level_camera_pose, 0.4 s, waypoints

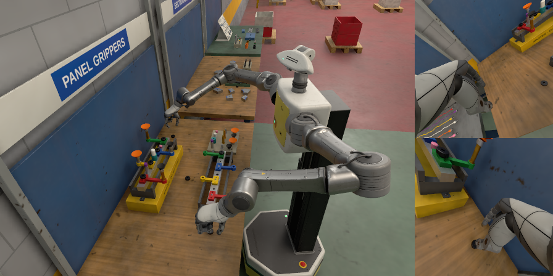R -289 1008 1566, 1 100 0, -94 1 -34, 24, tips 14 22 134, 16 79 135, 7 47 80, -11 43 72. L -30 801 574, 0 100 0, 99 0 -15, 26, tips 14 -21 134, 16 -80 136, 7 -47 80, -11 -44 71. Base. Camera 1134, -3 58 81, 100 5 0
R428752641501600500406501466024t500500500i500500500m500500500r500500500 L492700393500600500599500485026t500500500i500500500m500500500r500500500 B500500500

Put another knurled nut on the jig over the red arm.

R424772650501600501405501469024r500500499 Li499500500
